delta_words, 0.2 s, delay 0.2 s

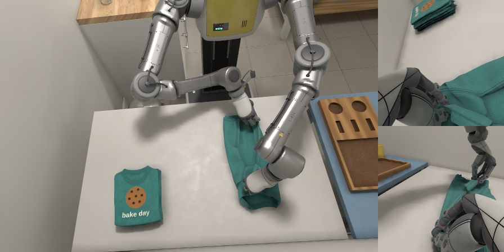R 225 903 483, 48 88 4, 9 0 -100, 0, tips 19 53 130, 27 63 136, 6 62 134, -11 57 132. L 187 894 191, 22 97 10, 88 -25 41, 0, tips 19 -51 131, 28 -62 136, 7 -62 135, -11 -56 131. Base. Camera 938, -7 89 44, 100 8 0

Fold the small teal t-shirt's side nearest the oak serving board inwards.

R right 2 down 1t504531480i493473487m500489495r500501500 L right 2 up 1 away 1t504466479i492525488m499513493r500500500 B500500500
